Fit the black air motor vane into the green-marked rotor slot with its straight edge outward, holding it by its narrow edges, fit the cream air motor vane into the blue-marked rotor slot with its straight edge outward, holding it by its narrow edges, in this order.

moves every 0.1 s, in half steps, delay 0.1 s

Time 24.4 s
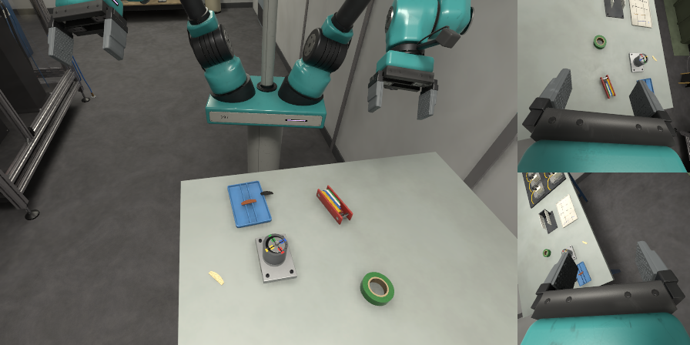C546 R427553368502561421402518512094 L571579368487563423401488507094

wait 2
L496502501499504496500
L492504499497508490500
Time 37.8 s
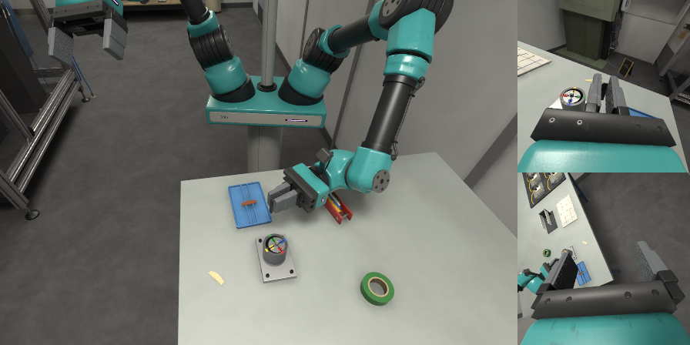C546 R427553368502561421402518512094 L508615340415500448448501585011

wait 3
L502498486
L504498469
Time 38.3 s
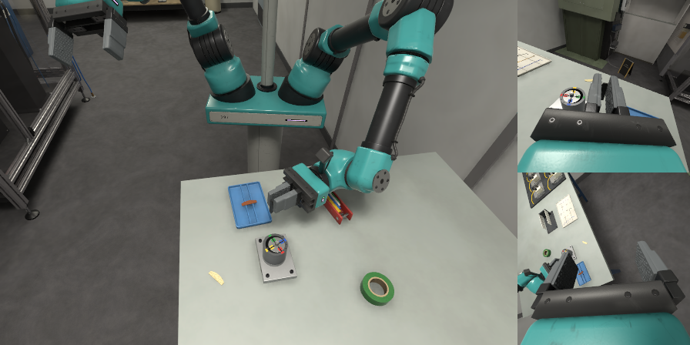C546 R427553368502561421402518512094 L508615339415500448448501585011

L506504453
L509510444498500498500
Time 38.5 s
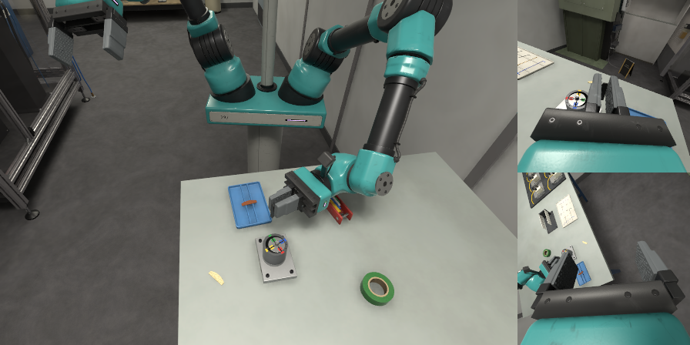C546 R427553368502561421402518512094 L508615336414499448448501586011

L506522455
L503530477500498500500
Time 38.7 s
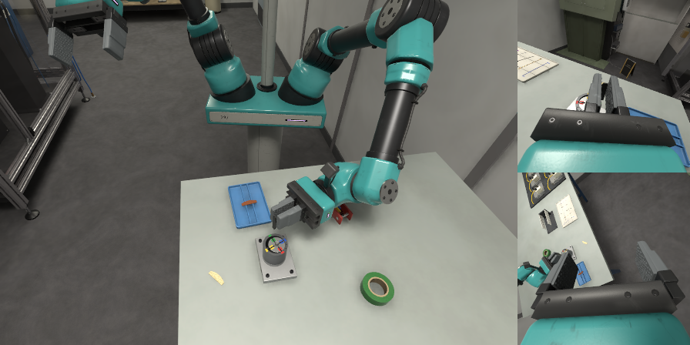C546 R427553368501561421402518512094 L509618329414500448448502586011

L501528492
L502518498
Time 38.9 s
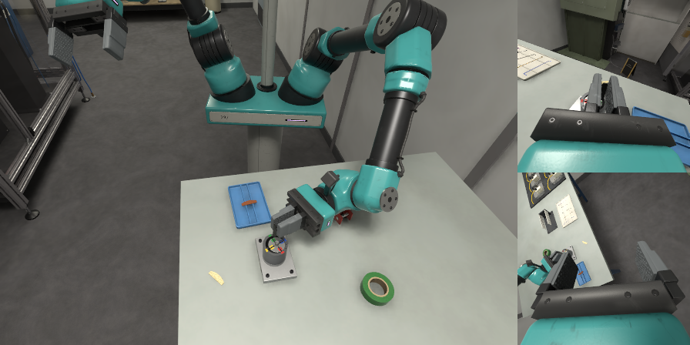C546 R427553368502561421402518512094 L509621328415500448448502585011

L500510500
L500508500
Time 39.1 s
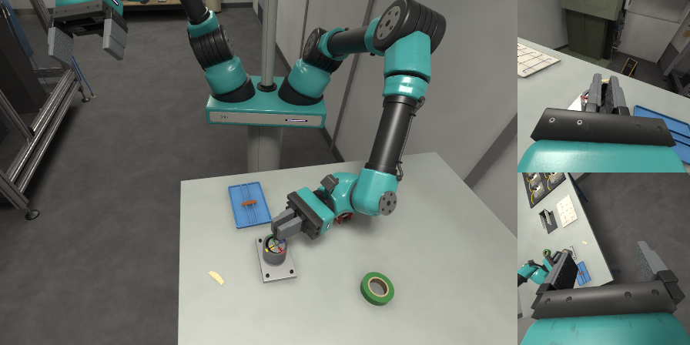C546 R427553368502561421402518512094 L509622327415500448448502585011

hold
L498504500
L498504498
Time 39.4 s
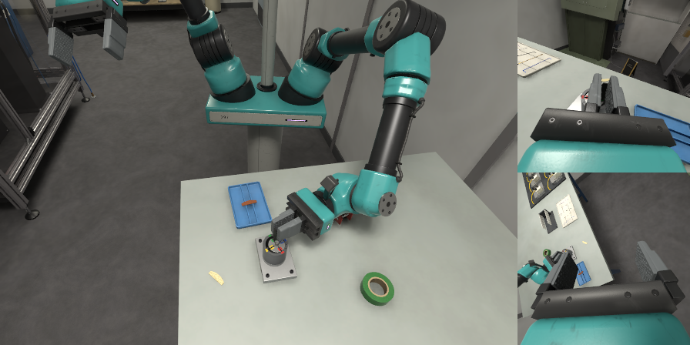C546 R427553368502561421402518512094 L509622327415499448448502585011

L496504499
hold
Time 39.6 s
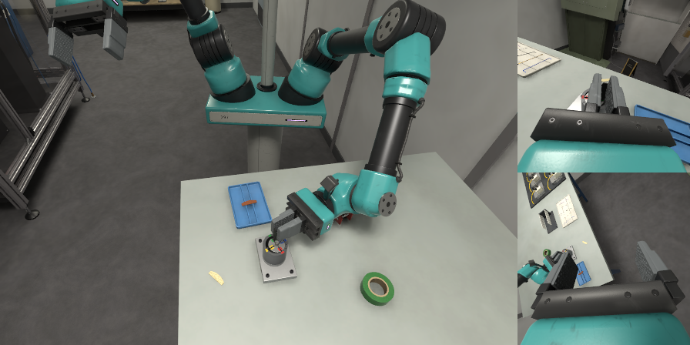C546 R427553368502561421402518512094 L509622327415499448448502585011

hold
L498506500
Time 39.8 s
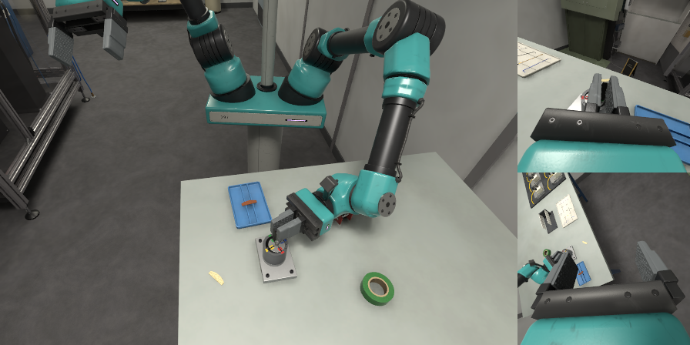C546 R427553368502561421402518512094 L509622327415499448448502585011

hold
hold
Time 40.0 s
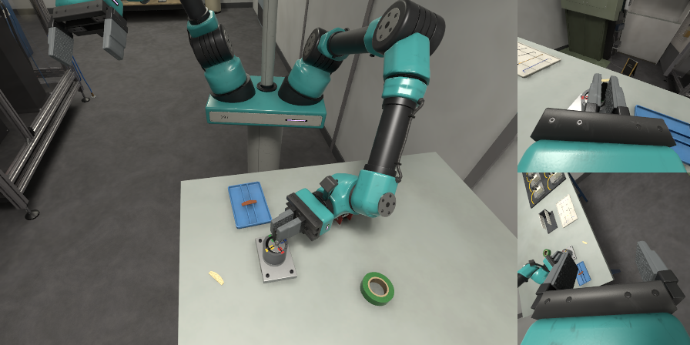C546 R427553368502561421402518512094 L509622327415499448448502585011

L500506502
hold
hold
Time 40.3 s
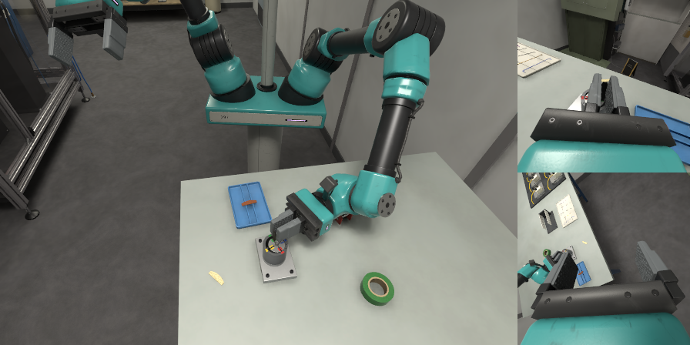C546 R427553368502561421402518512094 L509622327415499447447502585011

L498502500
L498498500
hold
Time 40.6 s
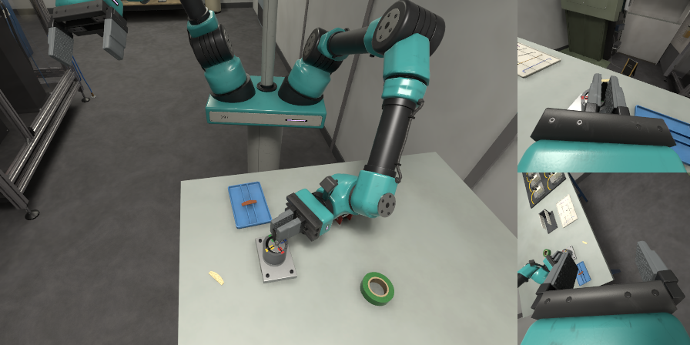C546 R427553368502561421402518512094 L509622327415499447447502585011

hold
hold
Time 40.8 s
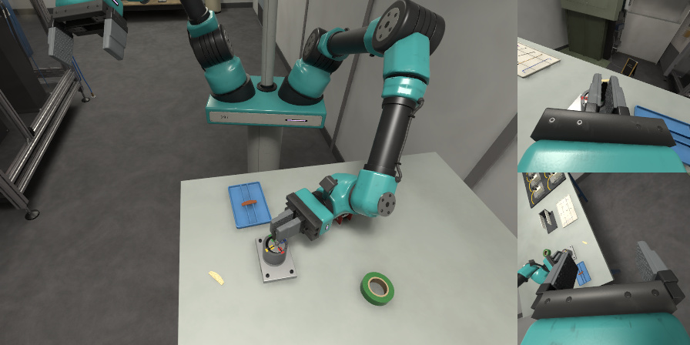C546 R427553368502561421402518512094 L509622327415500448448502585011

L498502500
hold
L500502498
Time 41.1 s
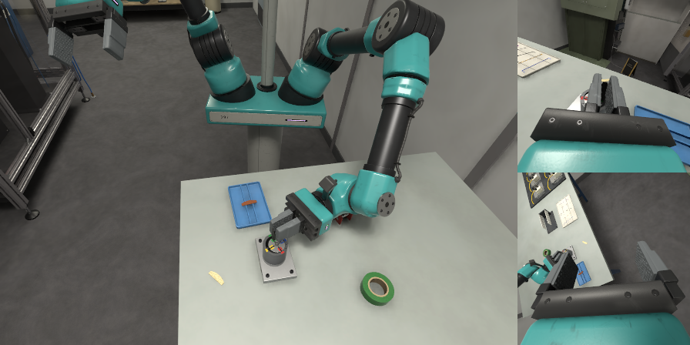C546 R427553368502561421402518512094 L509622327415500448448502585011

L500500498
hold
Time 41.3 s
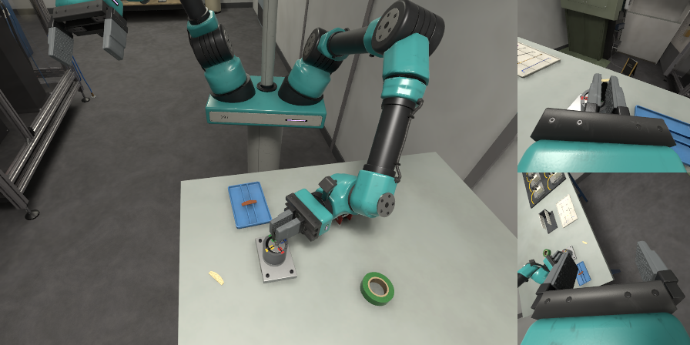C546 R427553368502561421402518512094 L509622327415500448448502585011

L500502500
hold
L500504500
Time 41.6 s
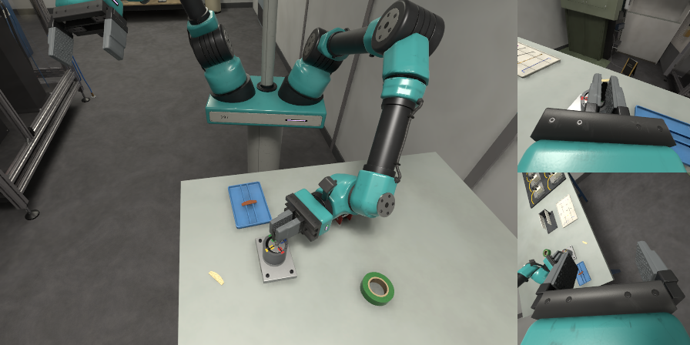C546 R427553368502561421402518512094 L509622327415499448448502585011

hold
hold
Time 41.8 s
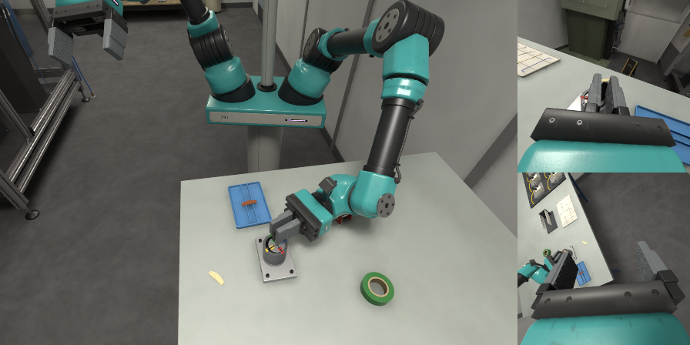C546 R427553368502561421402518512094 L509623327415499448448502585011

hold
L500502502
L500504502
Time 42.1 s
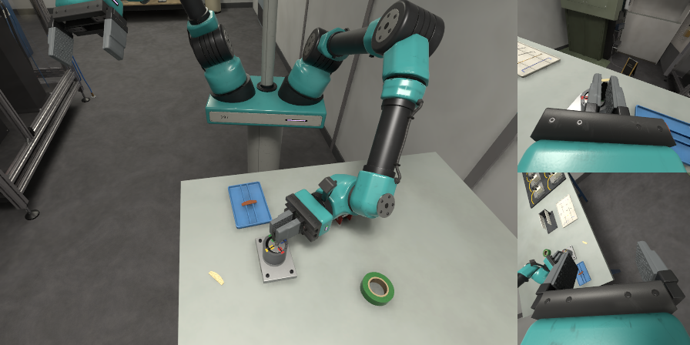C546 R427553368502561421402518512094 L509623327415499448448502585011

L500506502
L501506504
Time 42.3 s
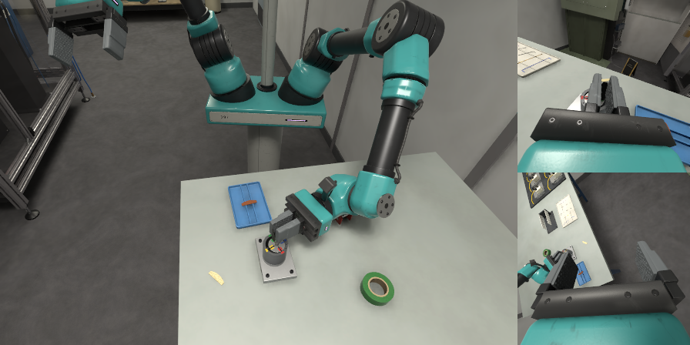C546 R427553368502561421402518512094 L509623327415499447447502585011

L501508504
hold
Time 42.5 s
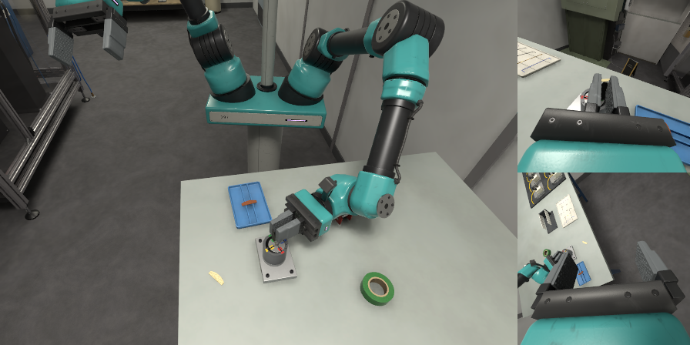C546 R427553368502561421402518512094 L509623327415499447447502585011

hold
hold
hold
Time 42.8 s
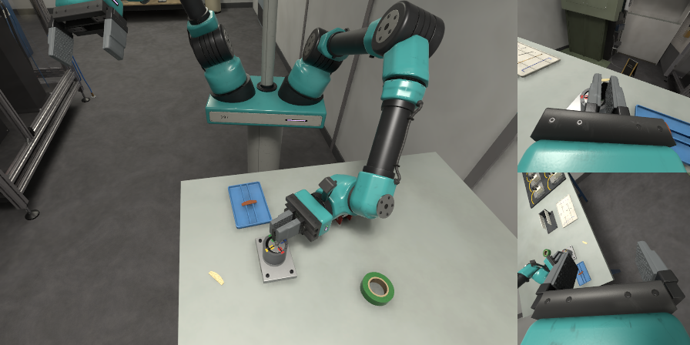C546 R427553368502561421402518512094 L509623327415499447447502585011

L502504502
hold
L502504502
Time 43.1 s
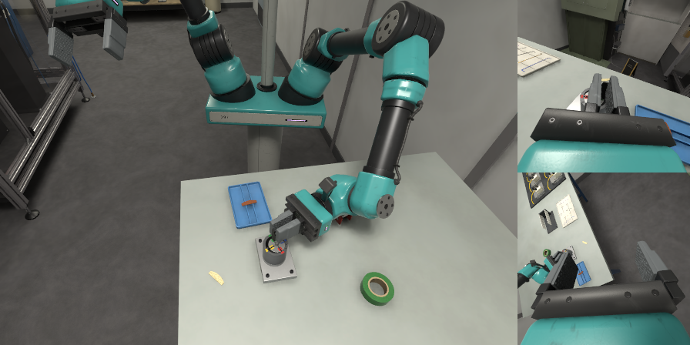C546 R427553368502561421402518512094 L509623327415499447447502585011

L500502502
hold
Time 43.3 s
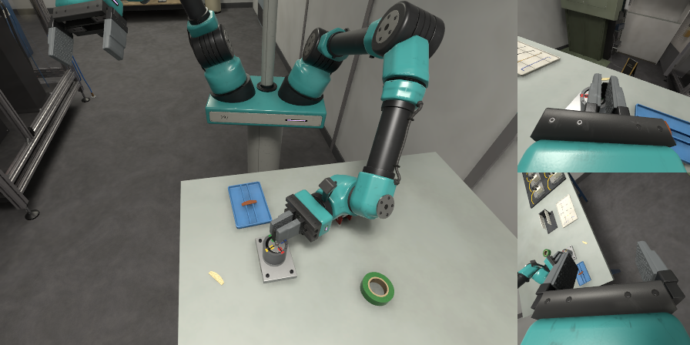C546 R427553368502561421402518512094 L509624327415499448448502585011

L500500500
hold
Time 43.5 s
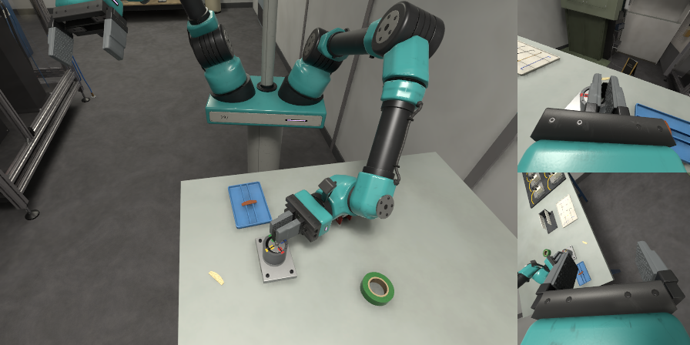C546 R427553368502561421402518512094 L509624328415499448448502585011

hold
L500500500500500500504
hold
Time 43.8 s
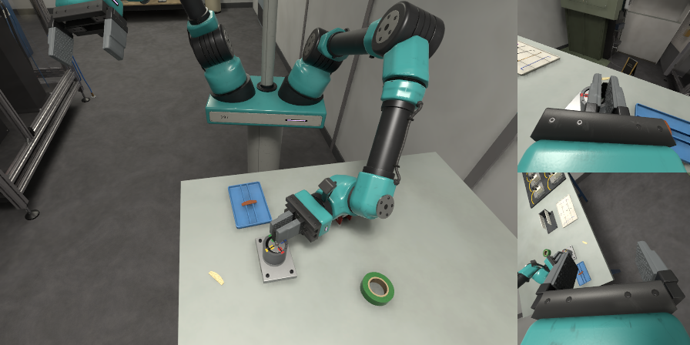C546 R427553368502561421402518512094 L509624328415500448448502585011

hold
hold
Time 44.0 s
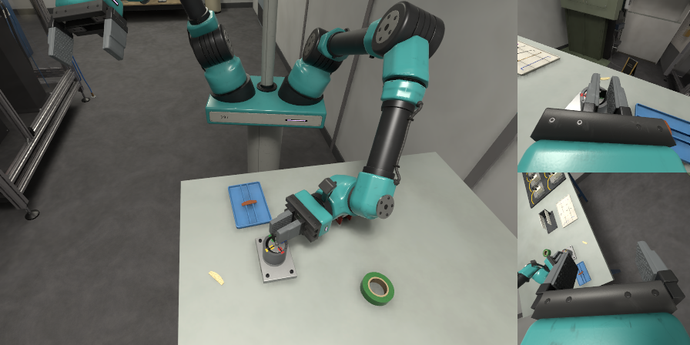C546 R427553368502561421402518512094 L509624328415499448448502585015

hold
hold
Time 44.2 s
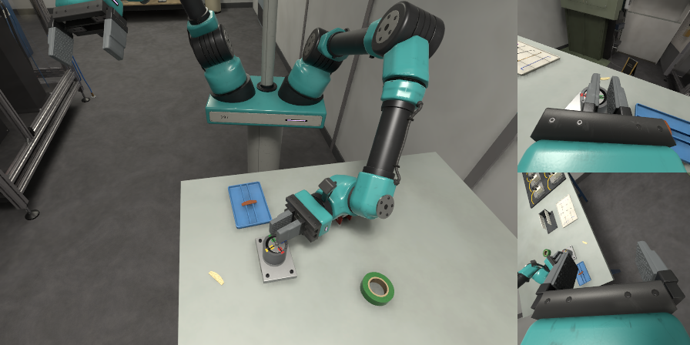C546 R427553368502561421402518512094 L509624328415499448448502585015

R509510491502500500500 L504486503
R522522479504500498500 L513472506502500498540
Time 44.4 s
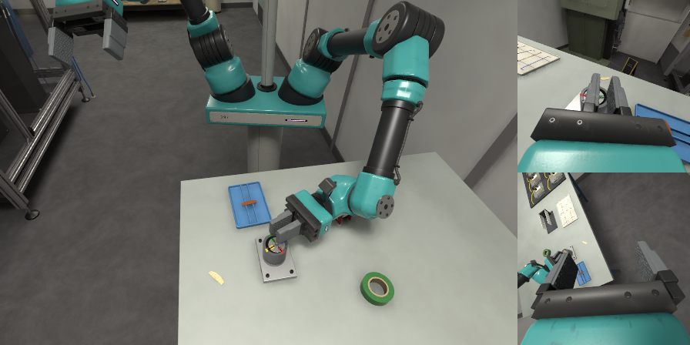C546 R427554368502561421402518512094 L509624328415500448448501585015

R537542461509502493500 L528456513510500485540
R550558447515508488460 L541446519519500471540
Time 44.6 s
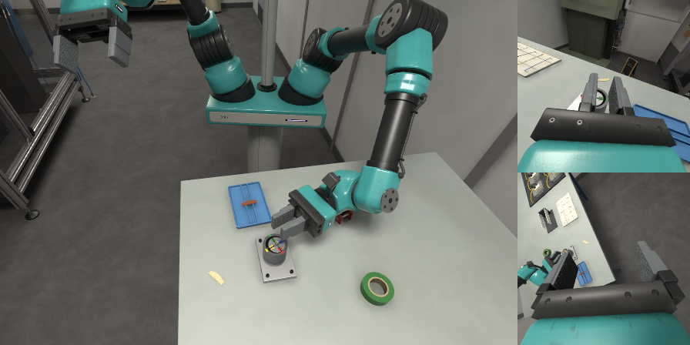C546 R432559363503564423403520513094 L512618329415505448448501585030

R557566440520520481460 L547448522523500463540
R557570440523532475460 L549462522527500460540
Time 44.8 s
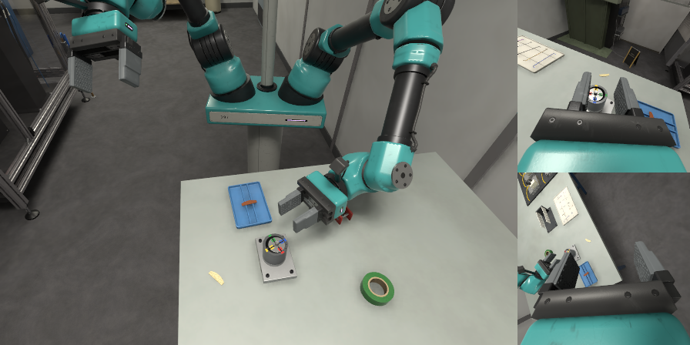C546 R438566356502569428406525522080 L517613332417521449448501585048

R559574438524546471466 L551466520525500462540
R559576438526556468500 L551470518524500465537
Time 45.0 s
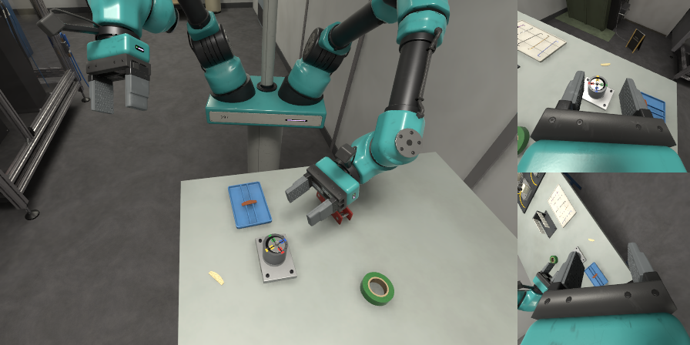C546 R444574349499576434414533540062 L523609334421537452448501586066

R557576442528566464500 L553472519522500467500
R555576445528574464500 L557470523520498469500
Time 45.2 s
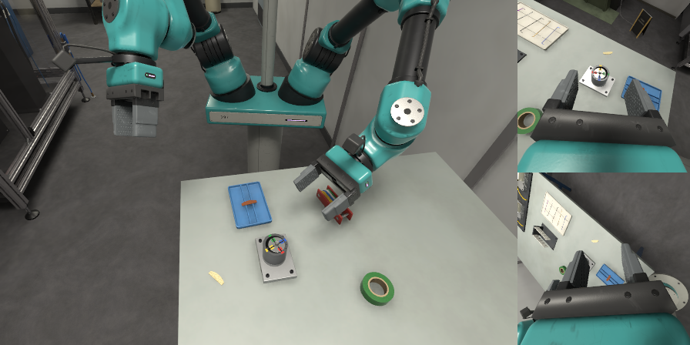C546 R449580344496581441426537556049 L527606335425547455449500586079

R554576447528580466500 L562468524515498476500
R550576451528584466500 L559472521510500483500
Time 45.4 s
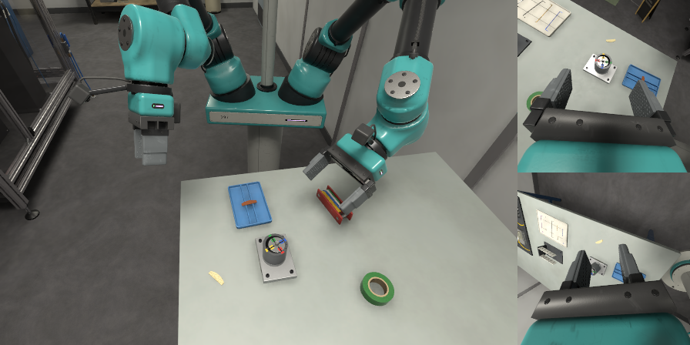C546 R456591337491589455460538584046 L536602338432560458448500585094

R549578454526584468500 L544482517507500489500
R547578456524584471500 L526490511
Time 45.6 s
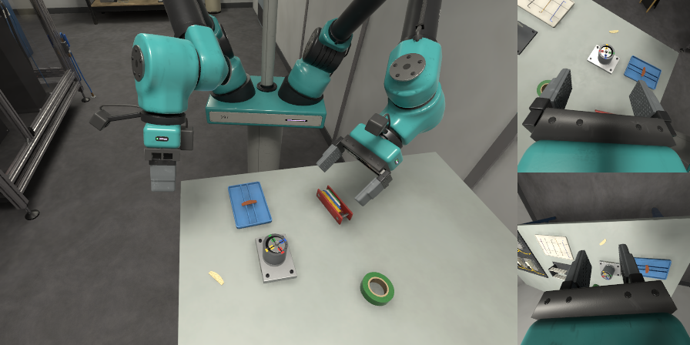C546 R460597333490593465485533593046 L540600340434563459448501585094

R549584455527584472500 L513494504
R547588458527580474500
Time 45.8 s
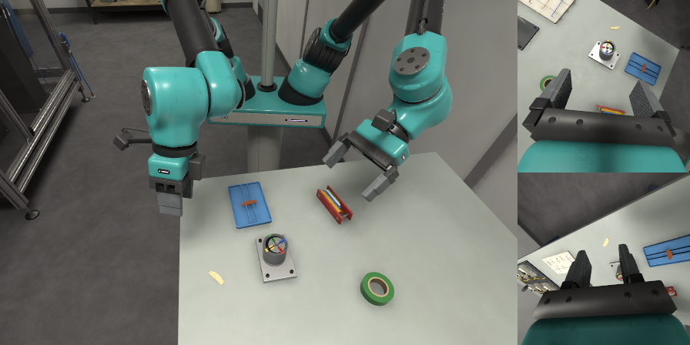C546 R467609327492598481528521594046 L543599341435564460448501585094

R543596460524570479500
R538596465518554484500
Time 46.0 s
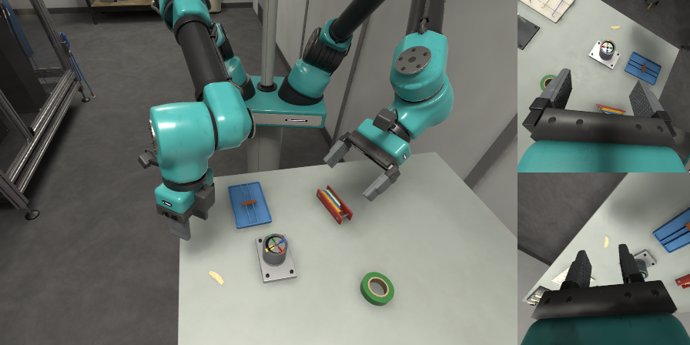C546 R471617323496599490549511586046 L543599341435564460448501585094

R527590474513530490500
R518582482508512497500
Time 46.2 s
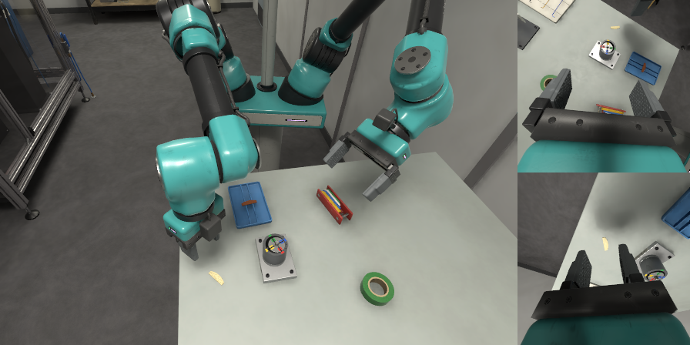C546 R475630319500600498565501576046 L543599341435564460448501585094

R509558491
R501536496502500502500
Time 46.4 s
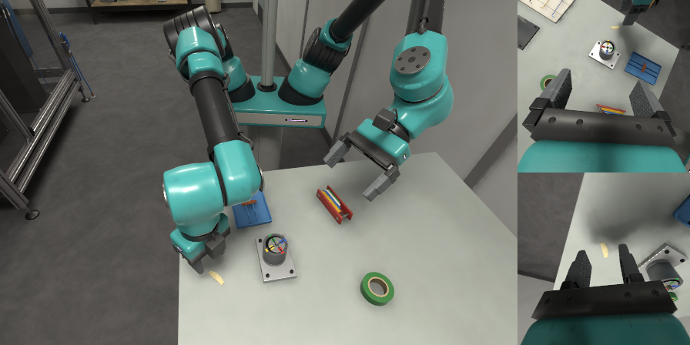C546 R476637318500600499566500575046 L543599341435564460448500585094

R500516498
hold
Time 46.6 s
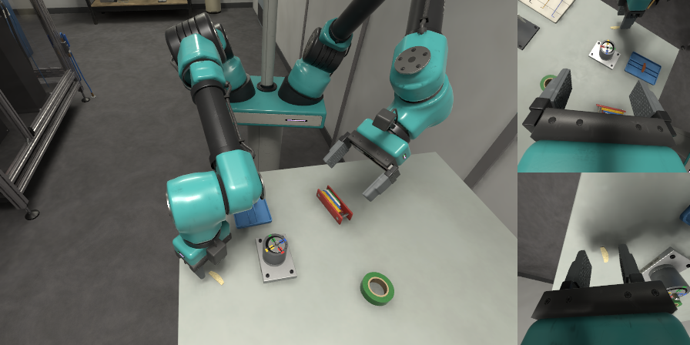C546 R476639318500600500566500575046 L543599341435564460448500585094

hold
hold
hold
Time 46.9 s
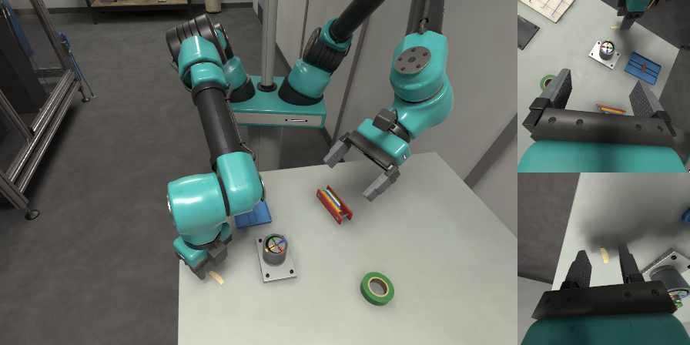C546 R476639318500600500566500575046 L543599341435564460448500585094

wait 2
R502506498500498500472
R505512493
